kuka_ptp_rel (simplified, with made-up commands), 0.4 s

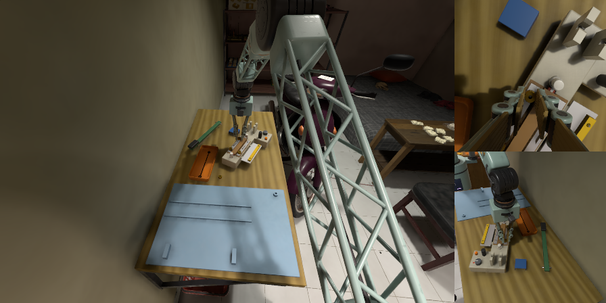R joints -14 53 78 0 49 16, 937 217 94, 0 0 -100, -4 -100 0, 19. Torso joints 145. Camera 63 217 760, 73 6 -68, 9 -100 0

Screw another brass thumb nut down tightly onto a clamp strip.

PTP_REL {A1 0.08, A2 -0.03, A3 0.05, A4 0.32, A5 -0.03, A6 35.39}
GRIP(10.8)
